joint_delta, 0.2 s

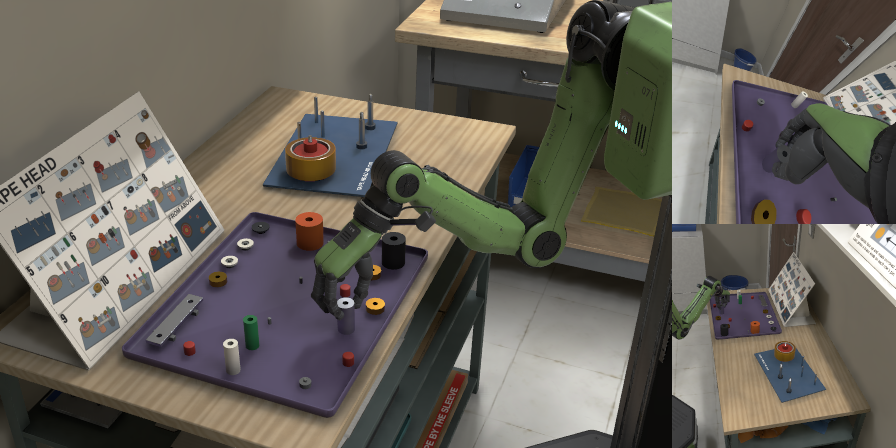R joints 16 -7 112 -93 -12, 532 -102 52, -1 0 -100, 98 20 -1, 20, tips 15 28 124, 24 63 125, 5 63 125, -10 40 62. Torso joints 687. Base. Camera 885 962 918, -26 -80 -54, -95 31 -2

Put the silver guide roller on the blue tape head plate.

R500500500500500485t502518495i498490497m500491496r500500497 B500500500
